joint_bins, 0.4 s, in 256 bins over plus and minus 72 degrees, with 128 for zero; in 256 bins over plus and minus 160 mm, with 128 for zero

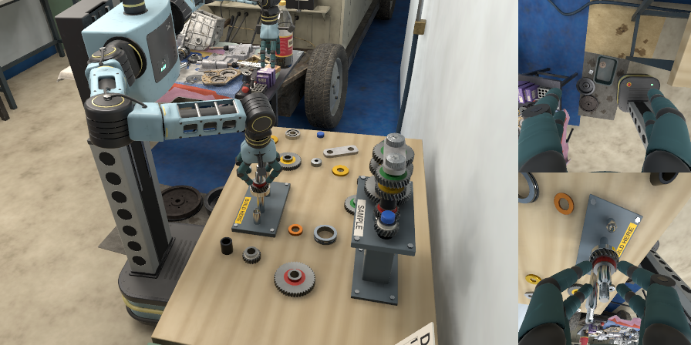R joints 98 70 -104 99 -73 80 10, 449 -315 139, -8 26 -96, -96 -29 0, 33, tips 19 -24 130, 19 25 130, -19 25 131, -19 -25 131. L joints 127 93 -126 122 -91 92 -60, 364 375 165, 0 0 -100, 0 -100 0, 112, tips 19 66 131, 19 -66 131, -19 -66 131, -19 66 131. Torso joints 730. Base. Camera 652 -1207 828, -18 78 -60, 98 19 -5

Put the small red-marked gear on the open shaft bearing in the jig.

120 128 132 113 152 131 109 83 128 128 128 128 129 128 128 128 128 128 128 128 128 128 128 128 128 128 128 255 128 128 128 128 128 128 128 128 128 128 128 128 128 128 128 128
